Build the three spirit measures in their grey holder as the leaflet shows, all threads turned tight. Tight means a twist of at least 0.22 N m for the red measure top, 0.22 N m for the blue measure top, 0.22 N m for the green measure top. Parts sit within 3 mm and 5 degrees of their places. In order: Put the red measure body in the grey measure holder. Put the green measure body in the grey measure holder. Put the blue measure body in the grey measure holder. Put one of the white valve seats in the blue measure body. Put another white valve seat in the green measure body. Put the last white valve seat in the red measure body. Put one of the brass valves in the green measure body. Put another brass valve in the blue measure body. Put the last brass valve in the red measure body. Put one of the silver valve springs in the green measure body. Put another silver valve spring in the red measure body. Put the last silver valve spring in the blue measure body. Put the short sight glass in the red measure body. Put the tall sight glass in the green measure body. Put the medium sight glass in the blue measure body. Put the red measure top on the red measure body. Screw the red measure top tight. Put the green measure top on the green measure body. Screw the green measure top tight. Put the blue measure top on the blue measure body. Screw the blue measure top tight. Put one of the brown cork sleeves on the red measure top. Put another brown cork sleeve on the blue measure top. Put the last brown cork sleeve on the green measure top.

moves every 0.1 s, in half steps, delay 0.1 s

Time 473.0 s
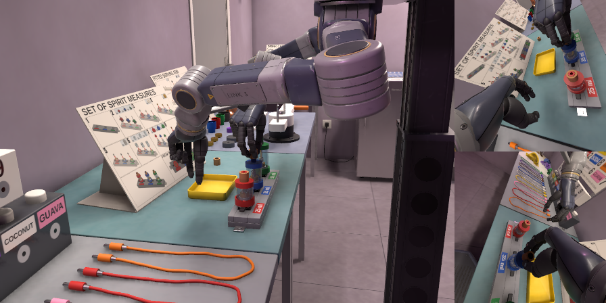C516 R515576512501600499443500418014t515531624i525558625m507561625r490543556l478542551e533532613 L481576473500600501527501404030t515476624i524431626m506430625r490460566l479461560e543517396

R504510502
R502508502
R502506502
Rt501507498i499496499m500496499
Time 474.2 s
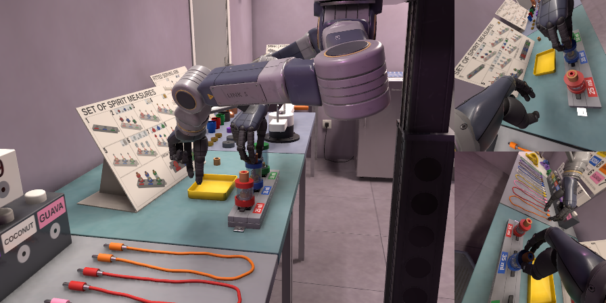C516 R515578512500600499443499418029t515524624i525567626m507569625r490542557l478541552e534533613 L481576473500600501527501404030t515476624i524431626m506430625r490460566l479461560e543517396

Rr500501505l500499504
Rr500499505
Rr500499505l501499502
Rl501500501
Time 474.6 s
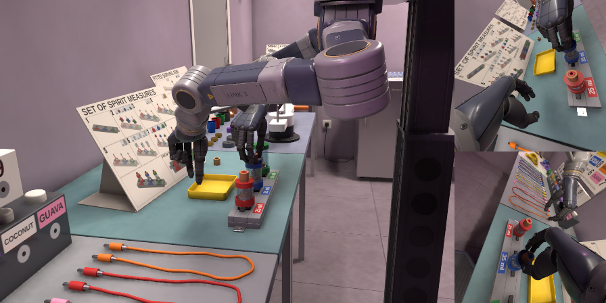C516 R515578512500600499443499418030t515524624i524569626m507569625r490541564l478539558e534533613 L481576473500600501527501404030t515476624i524431626m506430625r490460566l479461560e543517396

Rl501500501
hold
R502490502
R502472502502500500500
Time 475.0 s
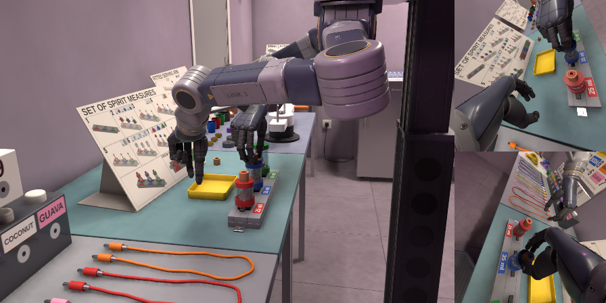C516 R515578512500600499443499418030t515524624i524569626m507569625r490540566l479539559e534533613 L481576473500600501527501404030t515476624i524431626m506430625r490460566l479461560e543517396

R500464506502498500500t500498500i500502500m500502500e486472501
R495468512500494500500e495470512
R483478527500490500500
R470488546500484500500
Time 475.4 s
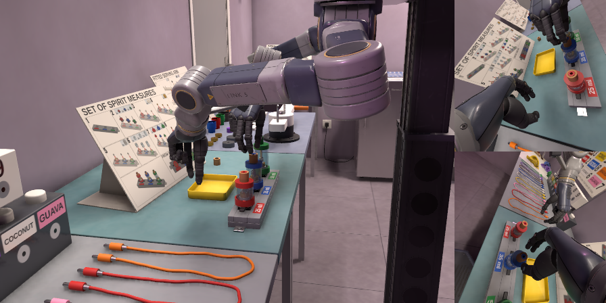C516 R514572514500600500446500416033t515523624i524571626m507571625r490540566l479539559e532529614 L481576473500600501527501404030t515476624i524431626m506430625r490460566l479461560e543517396

R459498562500478500500
R452506577500476500500
R454514584500474500500
R461520590500474502500
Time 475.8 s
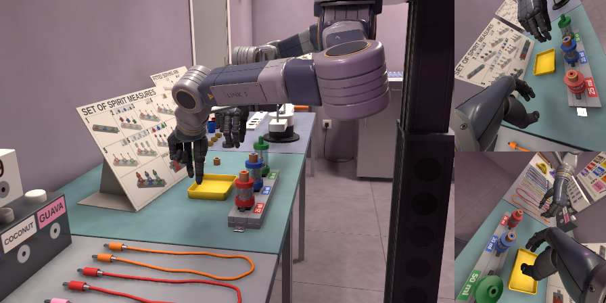C516 R504572529501600500460500408034t515522624i524571626m507571625r490540566l479539559e539523624 L481576473500600501527501404030t515476624i524431626m506430625r490460566l479461560e543517396

R467526592500476502500
R473530592500478500500e545514524
R477534593500480500500e539514516
R479536593502482500500e535516512
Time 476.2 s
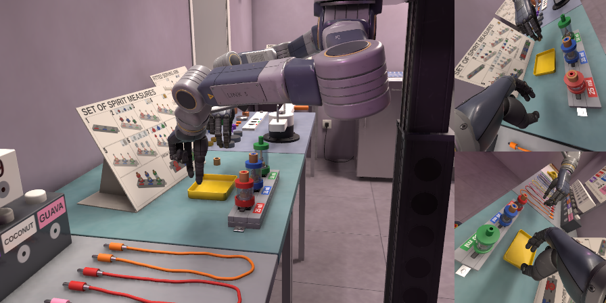C516 R496579552500600499479499402034t515522624i524571626m507571625r490540566l479539559e553526632 L481576473500600501527501404030t515476624i524431626m506430625r490460566l479461560e543517396

R481534595502484500500e528516509
R481532595500484502500e520512505
R483532595500484502500e514508503
R487532593502486500500e508506502
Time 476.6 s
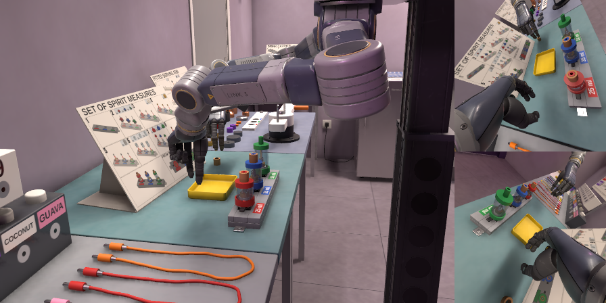C516 R491587573500600499491499400034t515522624i524571626m507571625r490540566l479539559e559529634 L481576473500600501527501404030t515476624i524431626m506430625r490460566l479461560e543517396

R490530585502488500500e502506498
R492530573502488500500e498506496
R495530552500490500500e494506494
R498528532500494500500
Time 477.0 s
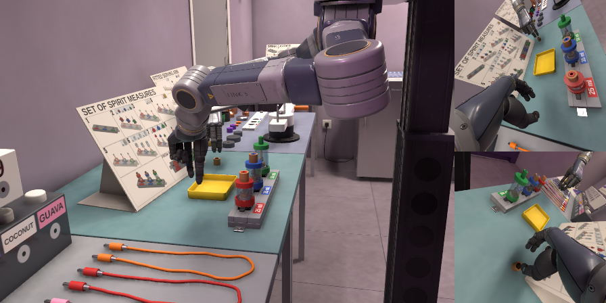C516 R489594589500600499499499400034t515522624i524571626m507571625r490540566l479539559e559531633 L481576473500600501527501404030t515476624i524431626m506430625r490460566l479461560e543517396

R501520516
R502512506
R502506502
R502504500
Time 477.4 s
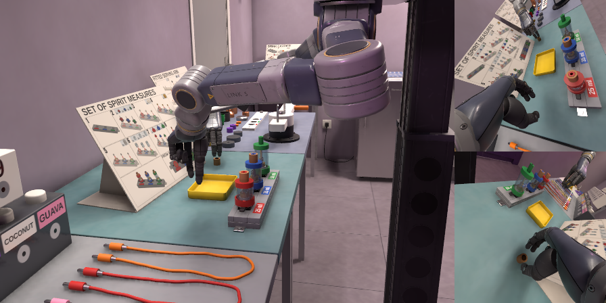C516 R489597591500600499500499400034t515522624i524571626m507571625r490540566l479539559e559532633 L481576473500600501527501404030t515476624i524431626m506430625r490460566l479461560e543517396

hold
hold
hold
R502504500502498500500
R502512500
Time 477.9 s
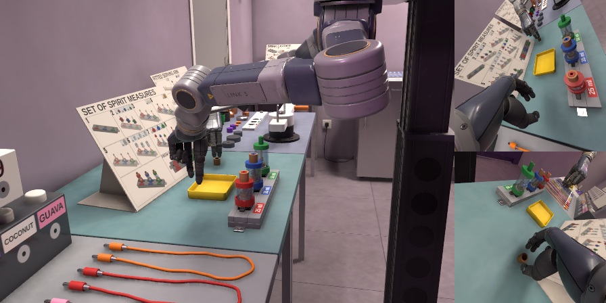C516 R489598591500600500500500400034t515522624i524571626m507571625r490540566l479539559e559532633 L481576473500600501527501404030t515476624i524431626m506430625r490460566l479461560e543517396

R502518498
R502520498
R502520500500500502500
R502518500
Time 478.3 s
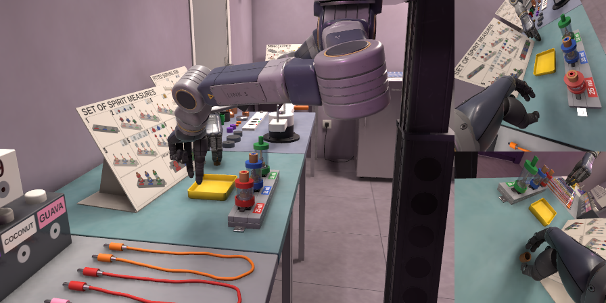C516 R489603591500600500501500400034t515522624i524571626m507571625r490540566l479539559e558535631 L481576473500600501527501404030t515476624i524431626m506430625r490460566l479461560e543517396

R502514500
R502508500
hold
R502500500
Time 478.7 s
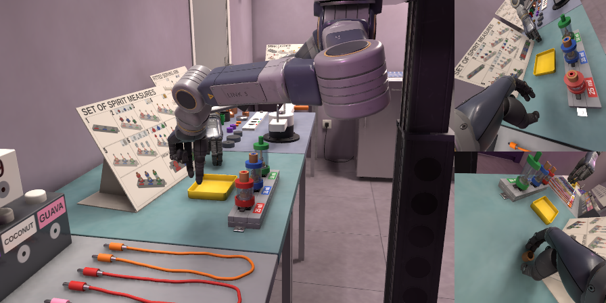C516 R489605591500600500501500400034t515522624i524571626m507571625r490540566l479539559e558536631 L481576473500600501527501404030t515476624i524431626m506430625r490460566l479461560e543517396

Rt500505500i500495500m500495500
Ri500494500
Rt500505500i500494500m500495500
Rt500504500i500494500m500495500
Rt500504500i500494500m500495500
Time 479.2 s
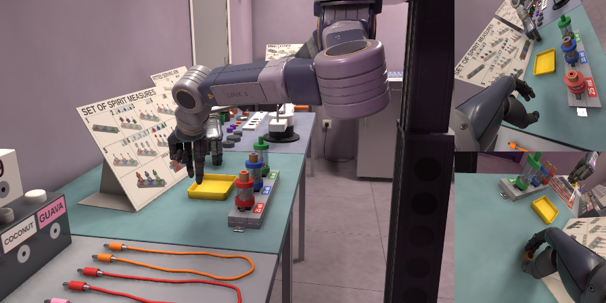C516 R489605591499600500501500400024t515527624i524566626m507567625r490540566l479539559e558536631 L481576473500600501527501404030t515476624i524431626m506430625r490460566l479461560e543517396

Rt500504500i500494500m500495500
Rt499501500i500493500m500494500
Rt500503499i499497499m500498499
Rt501510497i499496498m499496498r500500498l500500499
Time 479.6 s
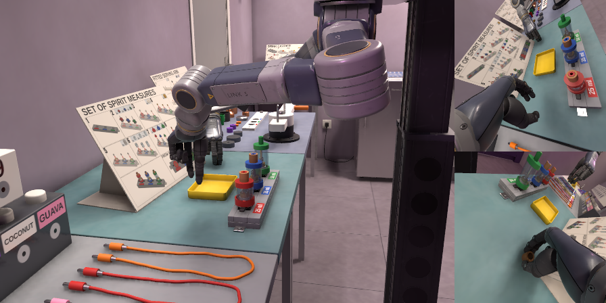C516 R489605591499600500501500400017t515529625i524560626m507562626r490540566l479539559e558536631 L481576473500600501527501404030t515476624i524431626m506430625r490460566l479461560e543517396

Rt502517495i499495497m499495497r500500497l500500497
Rt501517495i499493497m499494497
R502494500i499492498m500492497r500500497
R502486500r500500497l501501498
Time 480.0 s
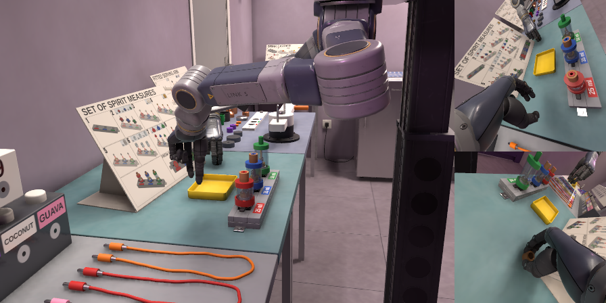C516 R489605591499600500501500400013t516532624i524559625m506562625r490540564l479539557e558536631 L481576473500600501527501404030t515476624i524431626m506430625r490460566l479461560e543517396

R502478500i498493498l501501498e496484506
R502472500r500500497l501501498
R502472502r500500497l500500498
R502478500
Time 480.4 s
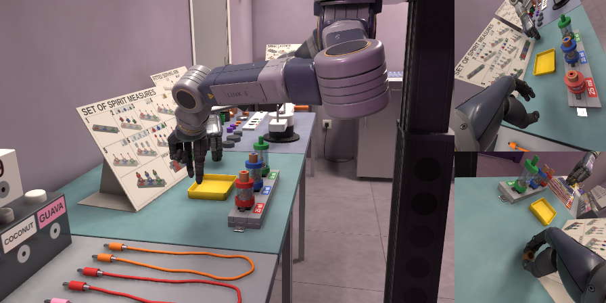C516 R489600591499600501501501400013t516531624i524558625m506562626r490540560l479540554e558533632 L481576473500600501527501404030t515476624i524431626m506430625r490460566l479461560e543516396

R502486500r500501497l500500498
hold
hold
Rr500501499l500501499
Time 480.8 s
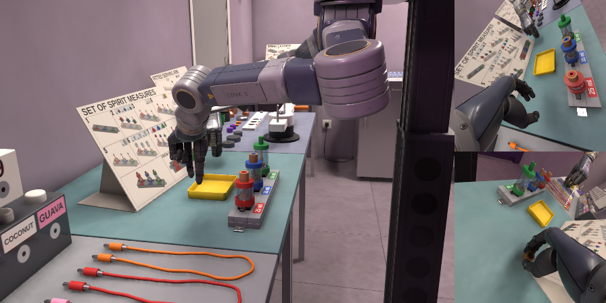C516 R489597591499600500501500400013t516531624i524558625m506562626r490541557l479540552e559532633 L481576473500600501527501404030t515476624i524431626m506430625r490460566l479461560e543516396

R502498498
R507484488500500498500
R513470475m500491496r499501499l500501499
R522458459502500498500
R529452444504500496500e499476510
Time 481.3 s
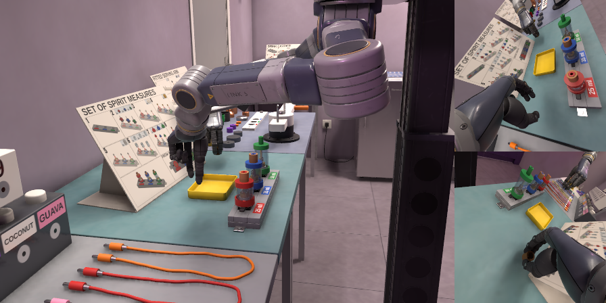C516 R491593587501600501501501400013t516532624i524558625m506562626r490542556l478542551e559531634 L481576473500600501527501404030t515476624i524431626m506430625r490460566l479461560e543516396

R537446434506500494500e493468510
R540444426506500494500e486472505
R546444424506500492500t499509498i499497499m500494497r500501500e482474501
R550446423506500492500e478472499
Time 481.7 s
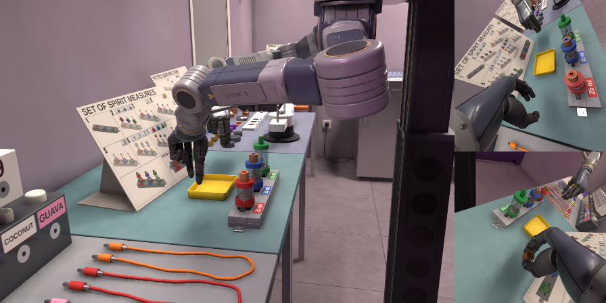C516 R497583574504600505501505400013t516532624i523557625m506562625r490542556l478542551e558525635 L481576473500600501527501404030t515476624i524431626m506430625r490460566l479461560e543517396

R550450423506500492500t499510497m500493497e472472495
R552454421506500492500t500510497m500494497e463470490
R554456423506502492500i500497499e461472486
R554460427504502494500e461474482
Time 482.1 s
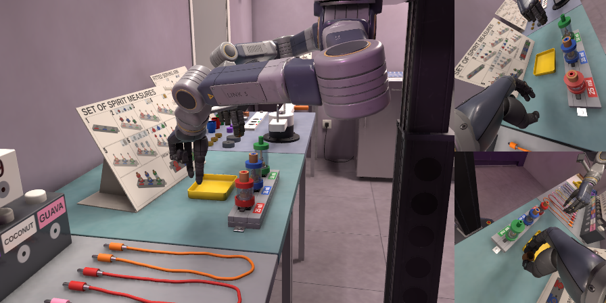C516 R510570555511599510502510401014t515531624i523558625m506562625r490543556l478542551e549517633 L481576473500600501527501404030t515476624i524431626m506430625r490460566l479461560e543517396

R551470437504500494500
R543480448504500494500
R530494464t501511497
R521506479500502498500
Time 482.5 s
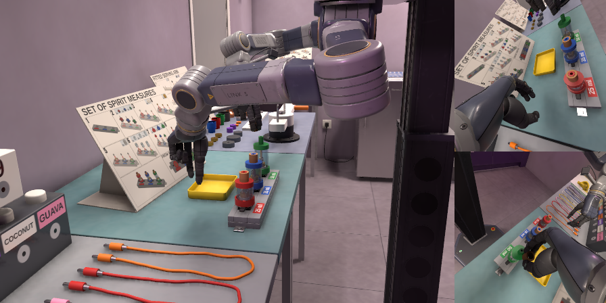C516 R520565541515598514502514401014t515531624i524558625m507562625r490543556l478542551e542514629 L481576473500600501527501404030t515476624i524431626m506430625r490460566l479461560e543517396

R511512489
R504512498i499495498
R502508502
R502504502
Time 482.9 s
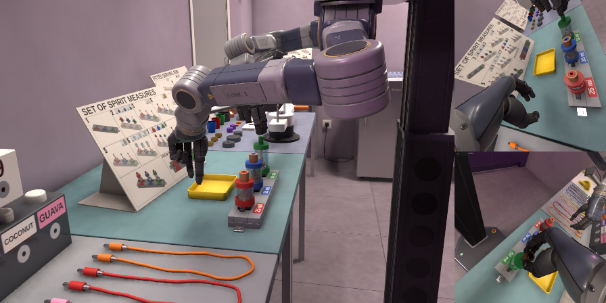C516 R522567539516598514501514401014t515531624i524558625m507562625r490543556l478542551e542515629 L481576473500600501527501404030t515476624i524431626m506430625r490460566l479461560e543517396

hold
R502502502
hold
hold
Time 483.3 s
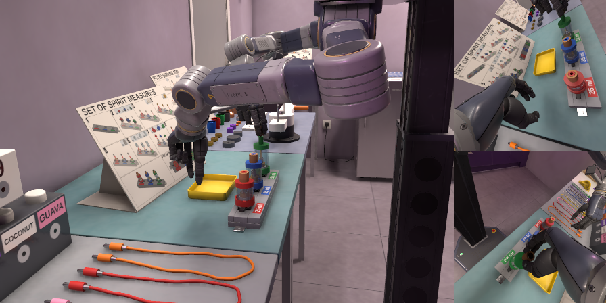C516 R522568540516598514501514401014t515531624i524558625m507562625r490543556l478542551e542515629 L481576473500600501527501404030t515476624i524431626m506430625r490460566l479461560e543517396

R502498500
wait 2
R502502502
R502504504
R502504502
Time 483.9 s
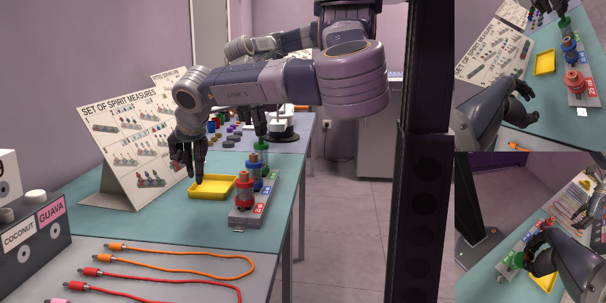C516 R522568540516598514501514401014t515531624i524558625m507562625r490543556l478542551e542516629 L481576473500600501527501404030t515476624i524431626m506430625r490460566l479461560e543517396

R502504502
hold
R504500502
R506500502t502511497i498496499
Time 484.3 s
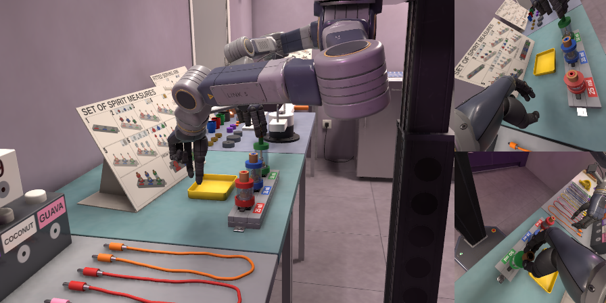C516 R522569540516598514501514401014t515531624i524558625m507562625r490543556l478542551e542516629 L481576473500600501527501404030t515476624i524431626m506430625r490460566l479461560e543517396

R506500504
hold
R504502502496500504500
R504502502494500508500
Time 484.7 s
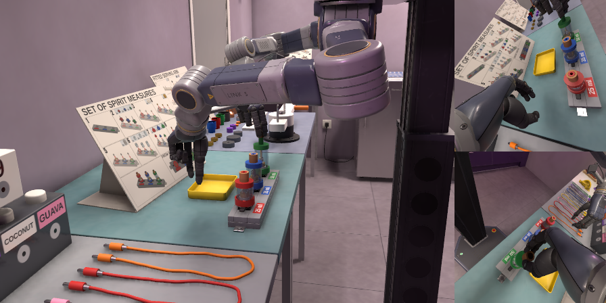C516 R522569540516598513501513401014t516531624i524559625m507562625r490543556l478542551e543516629 L481576473500600501527501404030t515476624i524431626m506430625r490460566l479461560e543517396

R506502504493500510500e521504513
R506504504491500510500t501513496i499494498
R504506504489500513500
R504508504489500513500m499493498
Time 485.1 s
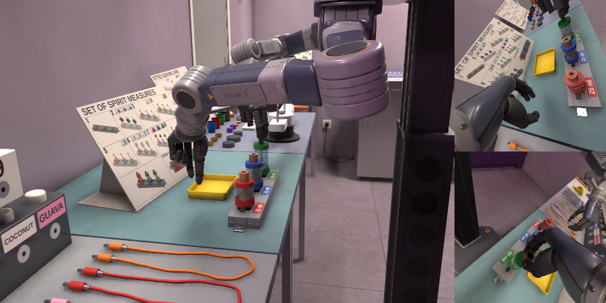C516 R522570540507600506500506400014t516531624i524559625m507562625r490543556l478542551e550519633 L481576473500600501527501404030t515476624i524431626m506430625r490460566l479461560e543517396

R504508504491500510500
R504508502494498506500t501513496
R504508500496500504500i498493498
R502510500t500514496
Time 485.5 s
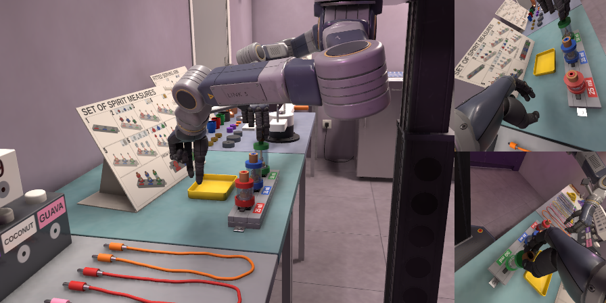C516 R523572541501600501500501400013t516531624i524559625m505561625r490543556l478542551e554522635 L481576473500600501527501404030t515476624i524431626m506430625r490460566l479461560e543517396

R502510502m501492497
R502506502
R502504500t500511497i499494498m500494497
Rt500504499i500498499m499498499
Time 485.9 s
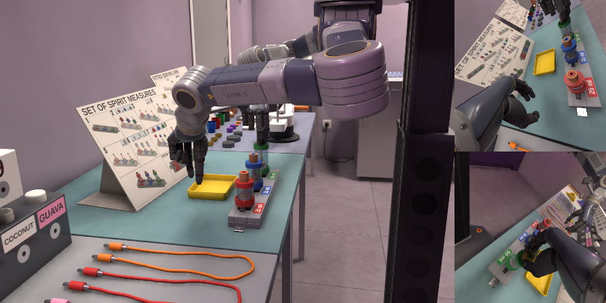C516 R523574541501600500500500400014t516531624i524559626m507562625r490543556l478542551e555524635 L481576473500600501527501404030t515476624i524431626m506430625r490460566l479461560e543517396

Rt500499500i500501500m499501500
R502500502t500498500i500503500m500502500
Rt500497500i499504500m500503500
Rt500496500i499504500m500504500
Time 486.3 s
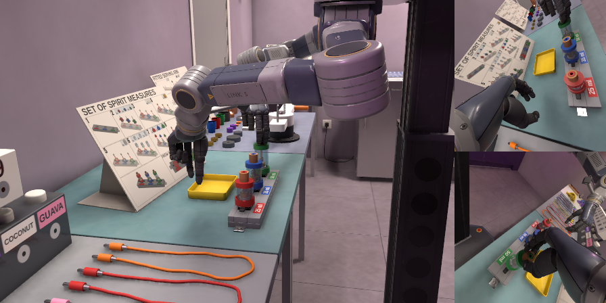C516 R523574541501600500500500400018t515529624i524561626m505563626r490543556l478542551e555524635 L481576473500600501527501404030t515476624i524431626m506430625r490460566l479461560e543517396

Rt500494500i500509500m500506500r500498504l500498504
Rt500497500i500507500r500499504l500499503
Rm501503500r500498507l501498506
Ri500501500
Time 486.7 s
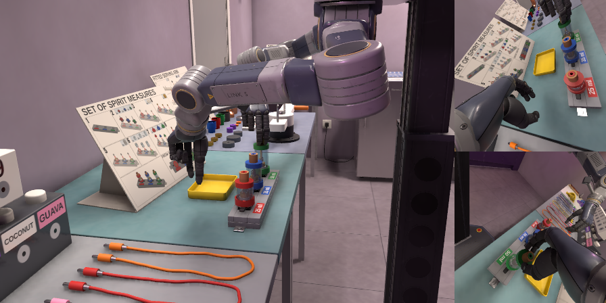C516 R523574541501600500500500400030t515524624i523569626m506569625r490541559l478541554e555524635 L481576473500600501527501404030t515476624i524431626m506430625r490460566l479461560e543517396

Rr500500504l500500503
Rr500500502l500500502
Rr500500502l500500502
hold
Rr500500502
R502496500
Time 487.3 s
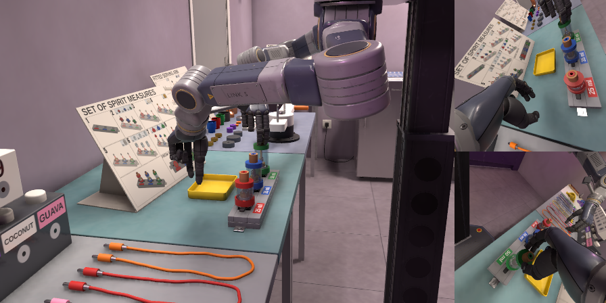C516 R523574541501600500500500400030t515525624i523569626m506570625r490541565l478540559e555524635 L481576473500600501527501404030t515476624i524431626m506430625r490460566l479461560e543517396

R502482500l501499501
R502468502
R503464512498504500500e508480508
R499468524498510502500
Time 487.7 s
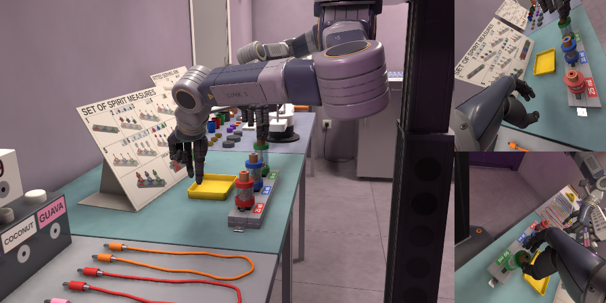C516 R522569542501600500499500400030t515525624i523569626m506570625r490541566l479539560e556521636 L481576473500600501527501404030t515476624i524431626m506430625r490460566l479461560e543517396

R494476544500518502500
R493482564500524500500
R490488583500528500500
R487496595500530500500e593494521
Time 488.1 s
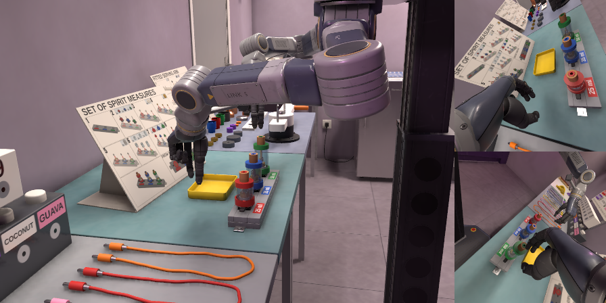C516 R520564555500600499481499402030t515525624i523569626m506570625r490541566l479539560e571519641 L481576473500600501527501404030t515476624i524431626m506430625r490460566l479461560e543517396

R487506599500530500500e593496513
R489516597502530500500e586504506
R491520595502530500500e578508498
R491522597500530500500e570510492
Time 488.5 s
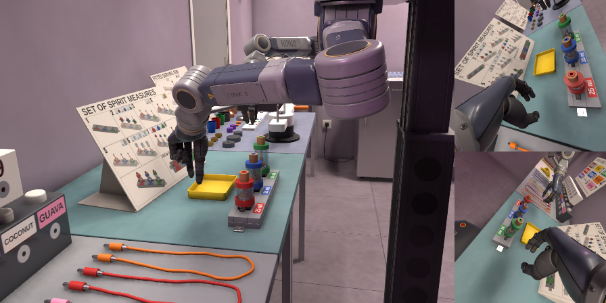C516 R518567574500600499461499408030t515525624i523569626m506570625r490541566l479539560e587520643 L481576473500600501527501404030t515476624i524431626m506430625r490460566l479461560e543517396

R491520597500532500500e562506491
R493518592502532500500e552502491
R494518580502530500500e540504490
R493520564500526500500e530510490
